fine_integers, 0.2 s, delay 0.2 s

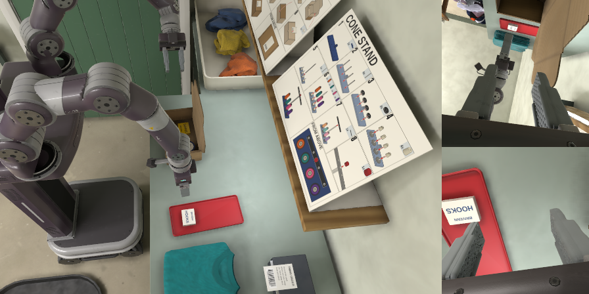R 457 -203 101, 4 1 -100, -7 100 1, 79. L 462 184 253, 2 -87 -50, 100 5 -5, 43. Base. Camera 441 -700 1075, 14 53 -83, 99 -15 7
45677,-20302,10140,-1064,31024,161,7868,46249,18403,25309,15247,16432,-9360,4254,0,0,0

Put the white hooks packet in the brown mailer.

44685,-29963,8148,-1077,30852,33,7868,46270,18344,25307,15255,16431,-9353,4254,-14,11,3
